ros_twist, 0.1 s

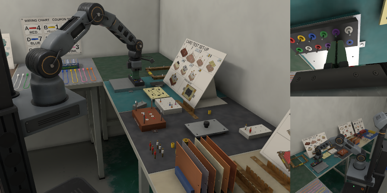R 599 43 67, 0 1 -100, -44 -90 0, 2. Base. Camera -333 -1030 557, 63 67 -40, 73 -69 -1

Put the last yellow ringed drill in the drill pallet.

twist: {linear: {x: 0.002, y: -0.002, z: -0.023}, angular: {x: 0.00, y: 0.00, z: 0.00}}
gripper: {position: 0.000}
cmd_vel: {linear: {x: 0.000, y: 0.000}, angular: {z: 0.00}}
